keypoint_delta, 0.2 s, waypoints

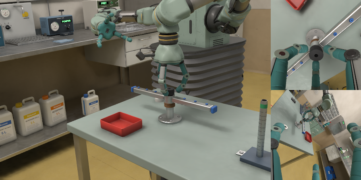R -105 178 1351, 38 7 -92, -82 -44 -37, 142, tips 0 -82 147, 71 41 147, -71 41 147. L 95 311 941, 0 100 1, -50 0 86, 41, tips 0 28 146, 25 -14 147, -24 -14 146. Camera 421, -2 31 95, 100 5 0

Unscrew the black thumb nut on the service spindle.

R500500500500500500500500500 L499500501537500502467500495t500500500i499500500m500500500
